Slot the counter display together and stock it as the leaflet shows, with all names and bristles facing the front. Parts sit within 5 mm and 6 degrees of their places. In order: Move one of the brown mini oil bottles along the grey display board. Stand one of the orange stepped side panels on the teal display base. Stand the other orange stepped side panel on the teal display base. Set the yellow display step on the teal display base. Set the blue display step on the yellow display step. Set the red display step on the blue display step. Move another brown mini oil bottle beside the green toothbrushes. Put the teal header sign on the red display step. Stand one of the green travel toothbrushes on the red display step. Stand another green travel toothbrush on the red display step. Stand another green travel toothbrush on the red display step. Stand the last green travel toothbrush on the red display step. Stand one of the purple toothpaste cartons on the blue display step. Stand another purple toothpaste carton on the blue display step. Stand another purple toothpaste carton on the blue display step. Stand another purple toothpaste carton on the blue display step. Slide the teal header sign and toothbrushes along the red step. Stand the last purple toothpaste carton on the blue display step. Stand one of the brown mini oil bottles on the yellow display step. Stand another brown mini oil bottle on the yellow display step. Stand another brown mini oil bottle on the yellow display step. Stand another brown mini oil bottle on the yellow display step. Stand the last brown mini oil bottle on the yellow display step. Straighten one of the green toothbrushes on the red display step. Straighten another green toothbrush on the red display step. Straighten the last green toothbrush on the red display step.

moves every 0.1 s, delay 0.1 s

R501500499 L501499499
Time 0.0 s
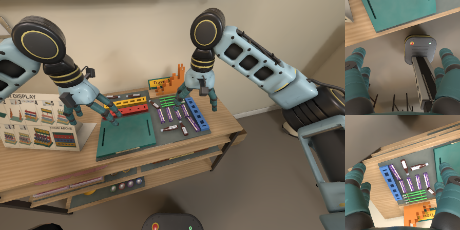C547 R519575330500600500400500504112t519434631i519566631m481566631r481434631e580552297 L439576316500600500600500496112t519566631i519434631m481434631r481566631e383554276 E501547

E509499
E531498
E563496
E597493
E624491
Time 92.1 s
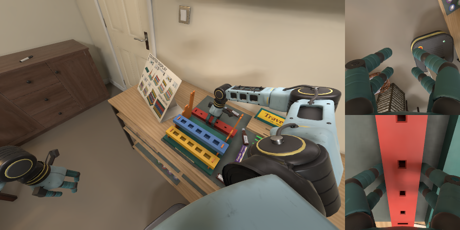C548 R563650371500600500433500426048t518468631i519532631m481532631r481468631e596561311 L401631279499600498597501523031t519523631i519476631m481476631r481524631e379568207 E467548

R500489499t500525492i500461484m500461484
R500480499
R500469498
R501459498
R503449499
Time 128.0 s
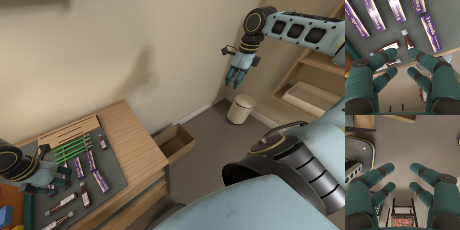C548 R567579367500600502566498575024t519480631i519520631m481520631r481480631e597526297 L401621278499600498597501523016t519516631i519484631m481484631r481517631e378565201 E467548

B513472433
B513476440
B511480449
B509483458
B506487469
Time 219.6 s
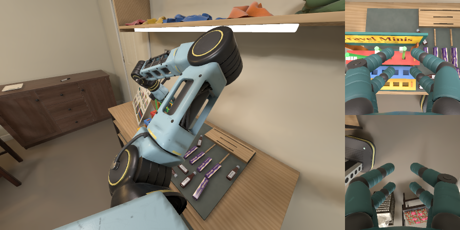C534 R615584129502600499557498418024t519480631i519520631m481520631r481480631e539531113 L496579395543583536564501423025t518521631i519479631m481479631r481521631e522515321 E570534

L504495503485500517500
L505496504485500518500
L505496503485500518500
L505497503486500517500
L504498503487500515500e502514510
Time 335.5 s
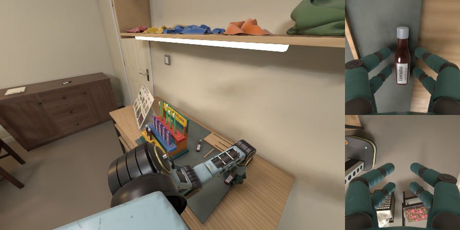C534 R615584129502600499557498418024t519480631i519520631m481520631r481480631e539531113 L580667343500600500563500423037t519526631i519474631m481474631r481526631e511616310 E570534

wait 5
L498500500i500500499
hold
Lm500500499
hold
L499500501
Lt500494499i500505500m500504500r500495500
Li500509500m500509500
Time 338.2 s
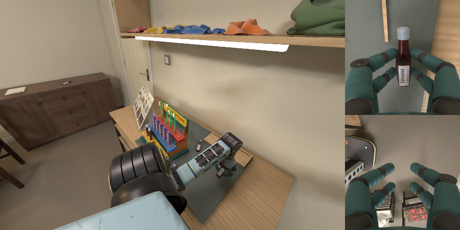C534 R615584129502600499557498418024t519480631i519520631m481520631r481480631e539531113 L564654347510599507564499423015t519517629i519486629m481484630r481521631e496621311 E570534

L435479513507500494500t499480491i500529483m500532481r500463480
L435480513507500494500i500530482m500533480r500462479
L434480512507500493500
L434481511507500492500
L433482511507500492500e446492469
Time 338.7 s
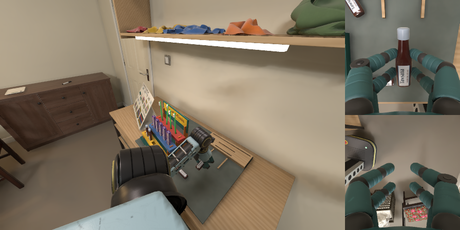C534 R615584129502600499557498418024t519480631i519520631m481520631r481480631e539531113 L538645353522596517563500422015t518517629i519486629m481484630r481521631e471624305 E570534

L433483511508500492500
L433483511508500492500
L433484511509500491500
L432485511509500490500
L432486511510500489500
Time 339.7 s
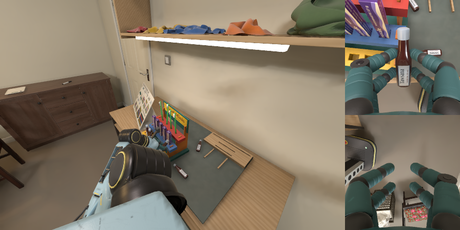C534 R615584129502600499557498418024t519480631i519520631m481520631r481480631e540532114 L480631365555572542561499421015t518517629i519486629m481484630r481521631e444613269 E570534

L455500519515500482500
L466504521515500482500
L476506523515500482500
L486509525515500482500
L494511528515501482500
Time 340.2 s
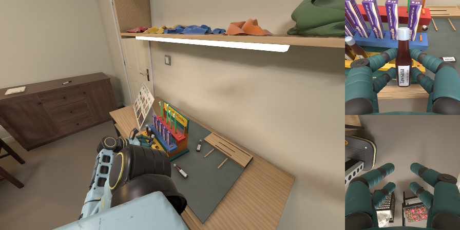C534 R615584129502600499557498418024t519480631i519520631m481520631r481480631e540532114 L467631373571547553560499420015t518517629i519486629m481484630r481521631e447615270 E570534

L501513532514502482500
L506515536514502482500
L509518539513502483500
L508519539511503484500
L503517533509503487500
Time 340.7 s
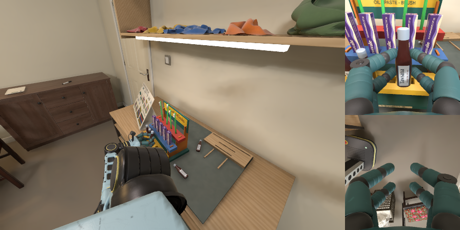C534 R615584129502600499557498418024t519480631i519520631m481520631r481480631e540532114 L469637387582513556557500418015t518517629i519486629m481484630r481521631e453621285 E570534

L497514525506503491500
L495508515504502495500
hold
hold
Lt500485495i500523489m500527486r500469485
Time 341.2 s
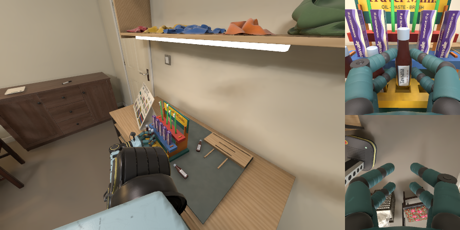C534 R615584129502600499557498418024t519480631i519520631m481520631r481480631e540531113 L468641396585499553553500415015t518517629i519486629m481484630r481521631e455620301 E570534

Lt500487496i500520491m500524488r500472487
L499501500
L499503500500500501500t500487495
L499505500501501502500
L499507499
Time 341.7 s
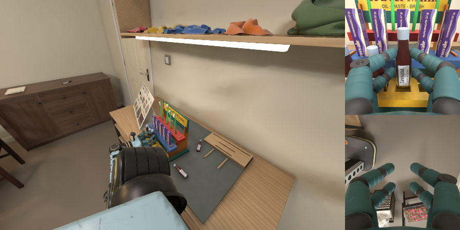C534 R615584129502600499557498418024t519480631i519520631m481520631r481480631e540531113 L468641396584500554554500416016t519517630i519485630m481483630r481521631e455620301 E570534

L499508500
L499509500
L500510500
L500513500
L500513500
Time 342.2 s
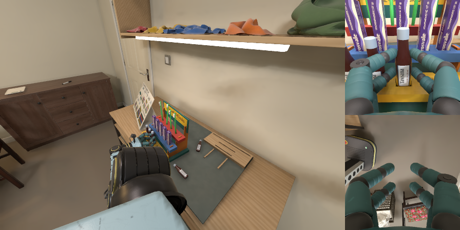C534 R615584129502600499557498418024t519480631i519520631m481520631r481480631e540531113 L468646395585500553553502415016t519517629i519485630m481483630r481521631e455619303 E570534

L499510499
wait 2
Lt500485494i500524487m500528485r500468484
Lt500483492i500528484m500531482r500465481
Lt500486494i500523488m500526487r500471486
Lt500495499i500508497m500509497r500490497
Lt500501500i500499500m500499500r500501500
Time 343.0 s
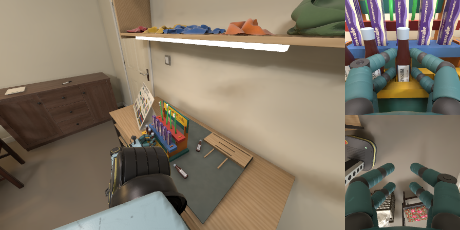C534 R615584129502600499557498418024t519480631i519520631m481520631r481480631e540531114 L468648395585500553553502415017t519518630i519485630m481482630r481521631e455619305 E570534

Lt500504500i500497500m500497500r500503500
Lt500503500r500503500
hold
L498500500
L489500493r500499500
L479499486499500501500
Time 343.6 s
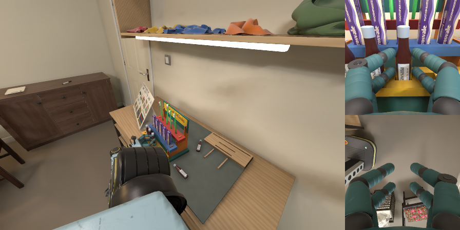C534 R615584129502600499557498418024t519480631i519520631m481520631r481480631e540531113 L468648395585500553553502415023t519521630i519482630m481480630r481525631e455619304 E570534

L477499482496499506500
L482498482492498511500i500497500m500498500
L493497482489497515500t500502501i500495501m500497501
L502496482488496517500
L509495480488496518500t499502501i500496501m500498501r500501500
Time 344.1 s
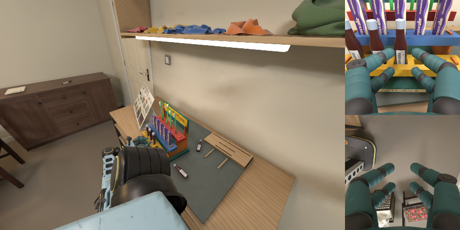C534 R615584129502600499557498418024t519480631i519520631m481520631r481480631e540531113 L461648388582517554555501416027t519522630i519479630m481478630r481523631e451619295 E570534

L514494477487496518500
L518492474487495518500t500501500m500499500
L522491471486495517500t500501500m500499500
L528491469486495517500
L533490468486495516500
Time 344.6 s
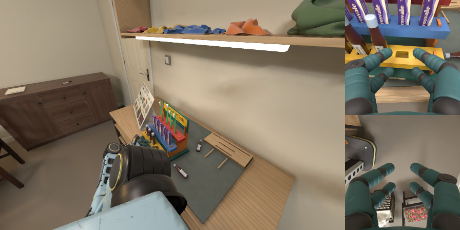C534 R615584129502600499557498418024t519480631i519520631m481520631r481480631e540531114 L467646377568550553561501421031t519524631i519476631m481477631r481524631e449617276 E570534

L540489469486494516500
L546489470485494516500
L554490473485494515500e509502493
L559490476485493515500e513510508
L563490482485493514500
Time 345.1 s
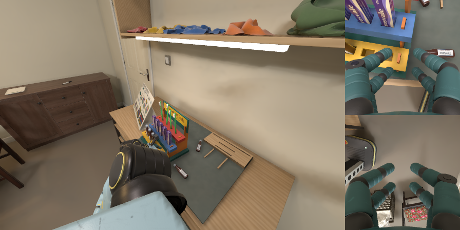C534 R615584129502600499557498418024t519480631i519520631m481520631r481480631e540532114 L489642362545578544569501428031t519524631i519476631m481476631r481524631e451616265 E570534

L565491488485492513500
L567493496485492512500
L567495503486492511500
L566497512487492510500
L564499519488491509500
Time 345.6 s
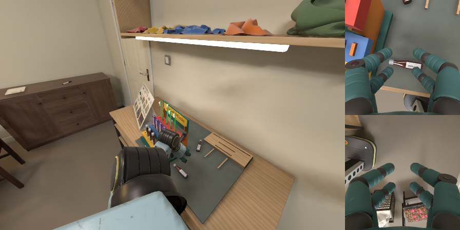C534 R615584129502600499557498418024t519480631i519520631m481520631r481480631e540531114 L517640360525592530577500436031t519524631i519476631m481476631r481524631e464625288 E570534

L562502527488491509500
L557504534488491508500
L550508542489492507500
L543512549489492506500
L532518555490491505500
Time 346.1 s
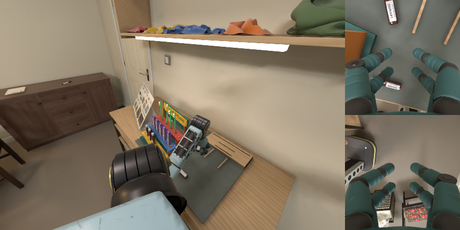C534 R615584129502600499557498418024t519480631i519520631m481520631r481480631e539531113 L539642372510598517584501446031t519524631i519476631m481476631r481524631e486623310 E570534

L521522558490491504500
L509526557492491503500
L501529552493492502500
L499529540494493501500
L501525526496494501500
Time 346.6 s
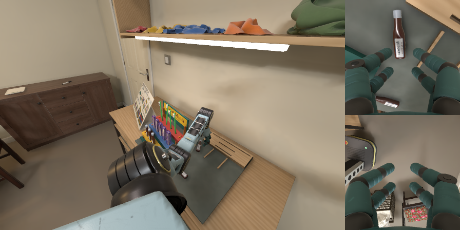C534 R615584129502600499557498418024t519480631i519520631m481520631r481480631e539531113 L546653395500600502591501458031t519524631i519476631m481476631r481524631e503608329 E570534

L502516513498496500500
hold
hold
L500502499
hold
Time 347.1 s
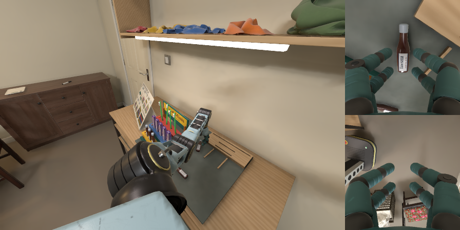C534 R615584129502600499557498418024t519480631i519520631m481520631r481480631e539531113 L547658400499600499593500463031t519524631i519476631m481476631r481524631e508599335 E570534

L499502499t500503500i500497500m500497500r500502500
L500508499
L500516499501501499500
L500520499
L500519499
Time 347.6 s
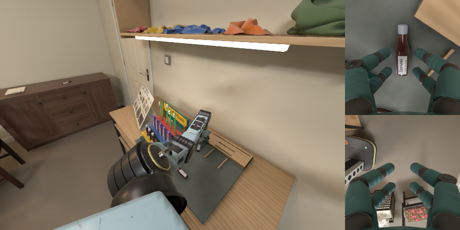C534 R615584129502600499557498418024t519480631i519520631m481520631r481480631e539531113 L547661400500600500593500462037t519527631i519474631m481474631r481526631e508599335 E570534

L500516499
L499513500
L499509500
hold
hold
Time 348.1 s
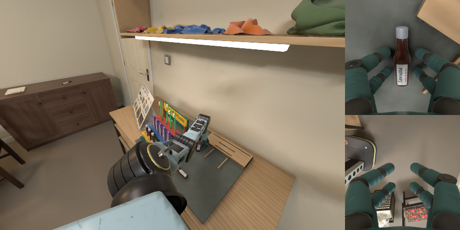C534 R615584129502600499557498418024t519480631i519520631m481520631r481480631e539531113 L547668400500600500592500462037t519527631i519473631m481473631r481526631e509598335 E570534

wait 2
Lt500490500i500509500m500510500r500496500
hold
Lt500496500i500504500m500505500r500496500
Lt500497500i500504500m500506499r500496500
Lm500506499r500496500
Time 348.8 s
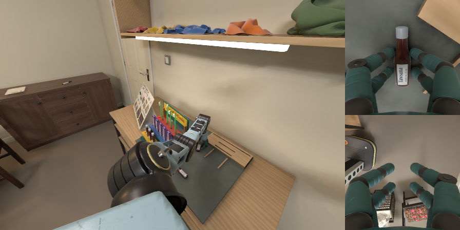C534 R615584129502600499557498418024t519480631i519520631m481520631r481480631e539531113 L547667400500600500592500462022t519519631i519480631m481477632r481523631e509598336 E570534

L500501499r500496500
Li500499500m500506500r500496500
Li500501500m500502500r500499500
Lt500491497i500515495m500515495r500487495
Lt500483493i500527488m500527488r500475489
